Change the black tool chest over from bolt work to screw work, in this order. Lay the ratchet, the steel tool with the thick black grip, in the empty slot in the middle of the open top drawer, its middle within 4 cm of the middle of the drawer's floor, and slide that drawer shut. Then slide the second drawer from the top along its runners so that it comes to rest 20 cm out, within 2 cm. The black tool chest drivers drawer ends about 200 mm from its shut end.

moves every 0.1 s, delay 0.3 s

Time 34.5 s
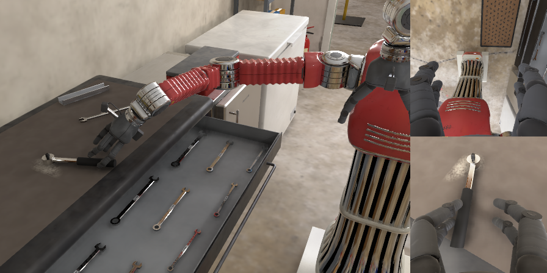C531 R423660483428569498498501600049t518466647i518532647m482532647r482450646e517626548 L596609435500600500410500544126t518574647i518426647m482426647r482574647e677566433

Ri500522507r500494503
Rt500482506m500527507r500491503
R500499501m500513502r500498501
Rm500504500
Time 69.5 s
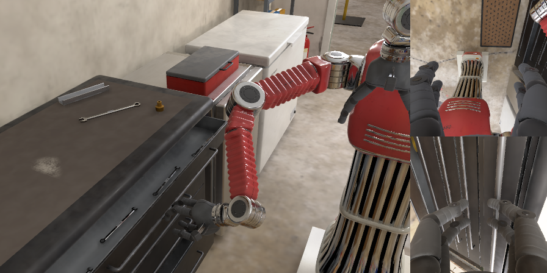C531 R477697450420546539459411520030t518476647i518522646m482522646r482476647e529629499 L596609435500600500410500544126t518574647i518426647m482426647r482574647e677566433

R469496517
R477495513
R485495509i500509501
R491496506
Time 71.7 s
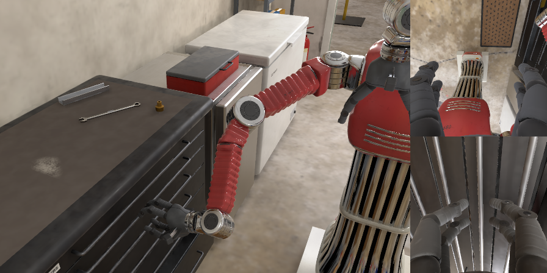C531 R457708463414530542473405513033t518476647i518525647m482526647r482476647e530641500 L596610435500600500410500544126t518574647i518426647m482426647r482574647e677567433

R493513504
R499513501
R501510500
R502504500
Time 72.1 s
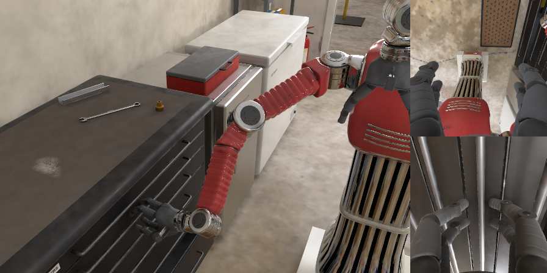C531 R449711468414529542474404513032t518476647i518524647m482525647r482476647e531645501 L596609435500600500410500544126t518574647i518426647m482426647r482574647e677566433

R504501499
R506498498
R507498497
R510498495
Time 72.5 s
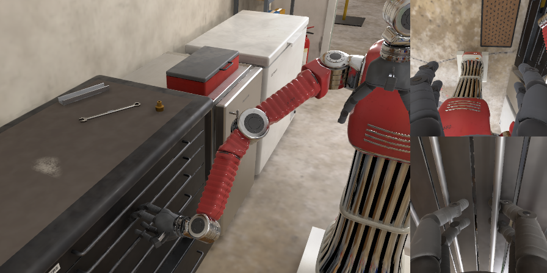C531 R449716467414529542474404513032t518476647i518524647m482525647r482476647e534650499 L596609435500600500410500544126t518574647i518426647m482426647r482574647e677566433

R513499494i500498499m500497499
R515499493i500497499
R516499492i500496499m500496499
R518499491
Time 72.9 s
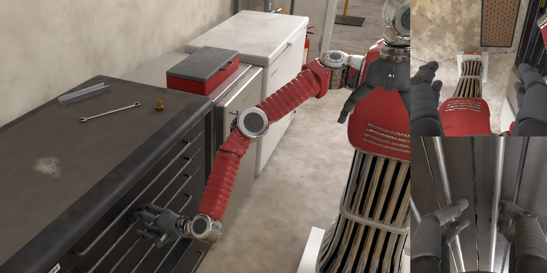C531 R451716467414530542473405513034t518476647i518526647m482526647r482476647e533649499 L596609435500600500410500544126t518574647i518426647m482426647r482574647e677566433

R519499490m500495499
R520499490i500495499
R521499490
R521499490m500495499
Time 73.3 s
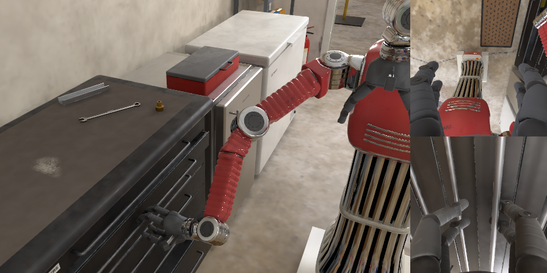C531 R456716464414530542473405513034t518476647i518526647m482526647r482476647e534648498 L596609435500600500410500544126t518574647i518426647m482426647r482574647e677566433

R520499490i500495499m500494499
R519499491
R519499491i500495498m500494498
R519500491i500495498
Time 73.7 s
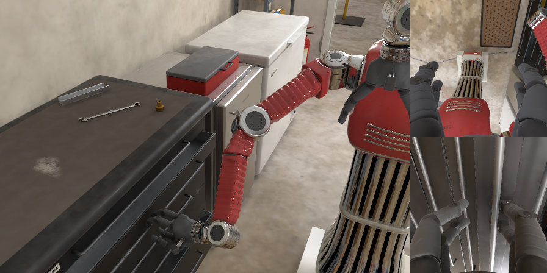C531 R462716461414530542473405513033t518476647i518525647m482526647r482476647e534647497 L596609435500600500410500544126t518574647i518426647m482426647r482574647e676566433

R519500491i500495498
R518500492
R516500492
R514500493
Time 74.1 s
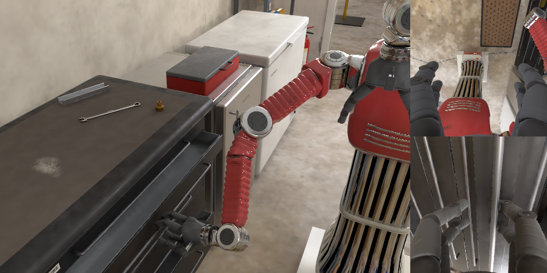C531 R469716458414530542473405513032t518476647i518524646m482524647r482476647e535646495 L596609435500600500410500544126t518574647i518426647m482426647r482574647e676566433

R514500493
R513500494
R513500494
R512499494
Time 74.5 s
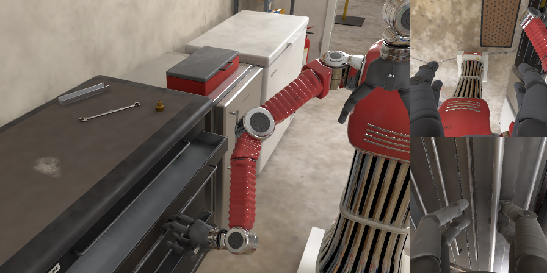C531 R474716455414530542474404513031t518476647i518524646m482524646r482476647e537647493 L596609435500600500410500544126t518574647i518426647m482426647r482574647e676566433

R512500494i500495500
R511500495
R511500495i500496500
R511500495
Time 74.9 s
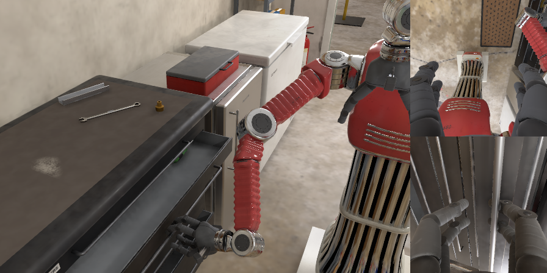C531 R478716453414530542474404513031t518476647i518524646m482524646r482476647e538647492 L596609435500600500410500544126t518574647i518426647m482426647r482574647e676566433

R512500495
R512500495
R511500495i500495499
R510500495
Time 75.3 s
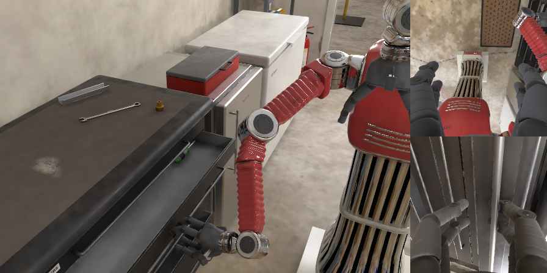C531 R481716452414530542474404513032t518476647i518524647m482524646r482476647e539647491 L596609435500600500410500544126t518574647i518426647m482426647r482574647e677566433

R510500496
R510500496i500496499
R510500495i500496498m500495499
R510500495
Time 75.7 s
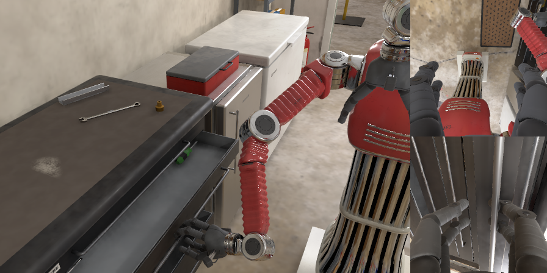C531 R484716450414530542474404513031t518476647i518524647m482524646r482476647e540647490 L596609435500600500410500544126t518574647i518426647m482426647r482574647e677566433

R510500496
R510500496
R509499496m500495500
R509499496
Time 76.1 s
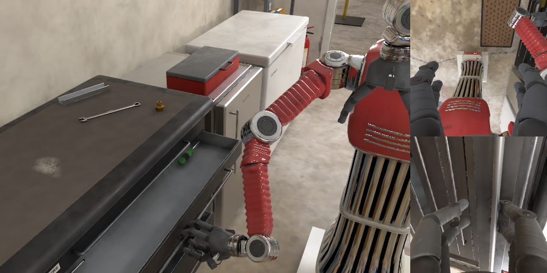C531 R487716449414530542474405513031t518476647i518524646m482524646r482476647e541647488 L596609435500600500410500544126t518574647i518426647m482426647r482574647e677566433

R509500496
R509500496
R509500496
R509500496m500495498
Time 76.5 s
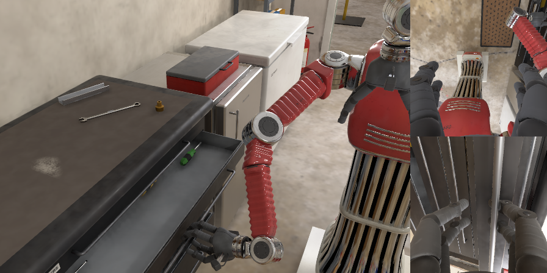C531 R490716448414530542473405513031t518476647i518524646m482524647r482476647e542647487 L596609435500600500410500544126t518574647i518426647m482426647r482574647e677566433

R509500496
R508500497
R507500497
Ri500496500m500496499
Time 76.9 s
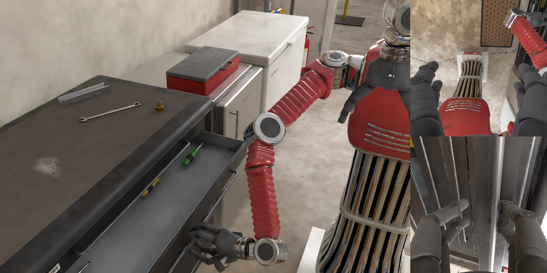C531 R492716446414530542474404513032t518476647i518524646m482524647r482476647e543647486 L596609435500600500410500544126t518574647i518426647m482426647r482574647e677566433

hold
hold
hold
hold
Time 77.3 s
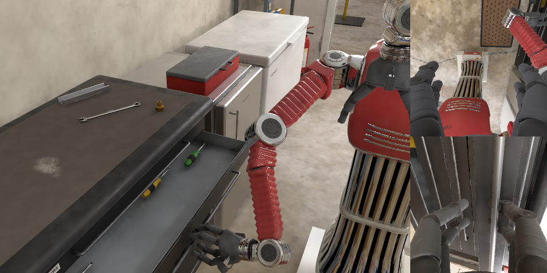C531 R493716446414530542474404513032t518476647i518524646m482524647r482476647e543648486 L596609435500600500410500544126t518574647i518426647m482426647r482574647e677566433

hold
Ri500496499
hold
hold
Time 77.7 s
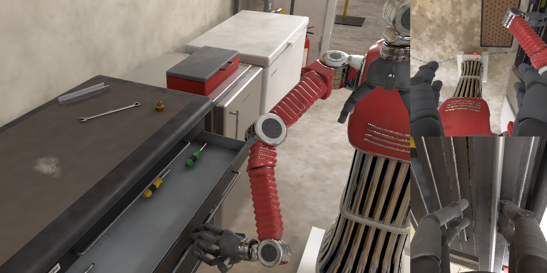C531 R493716446414530542474404513031t518476647i518524647m482524647r482476647e544648486 L596609435500600500410500544126t518574647i518426647m482426647r482574647e677566433

hold
hold
hold
hold
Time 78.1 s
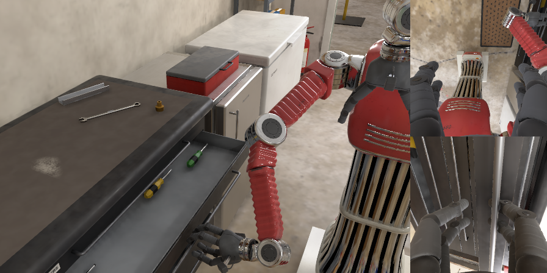C531 R493716446414530542474404513031t518476647i518524647m482524647r482476647e544648486 L596609435500600500410500544126t518574647i518426647m482426647r482574647e677566433

Rm500496499
hold
hold
Ri500496499
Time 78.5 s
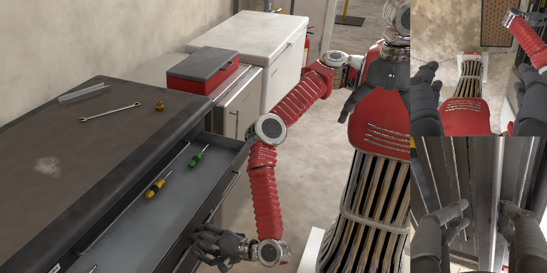C531 R493716446414530542474404513031t518476647i518524647m482524647r482476647e544648486 L596609435500600500410500544126t518574647i518426647m482426647r482574647e677566433

Ri500496498
hold
hold
hold
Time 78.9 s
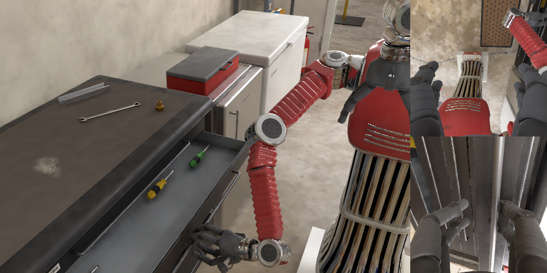C531 R493716446414530542474404513031t518476647i518524647m482524647r482476647e544648486 L596609435500600500410500544126t518574647i518426647m482426647r482574647e677566433

hold
hold
hold
Rm500497499
